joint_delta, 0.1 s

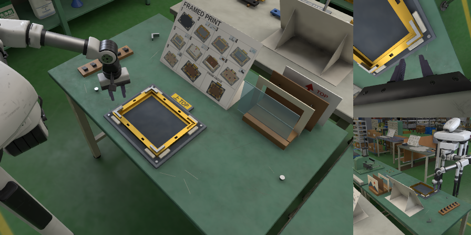R joints -67 101 107 123 89 70 74, 633 59 66, -1 -1 -100, -79 61 0, 36. Torso joints 672. Base. Camera 91 -531 931, 52 30 -80, 51 -86 1

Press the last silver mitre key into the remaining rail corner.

R521487506413483502378500
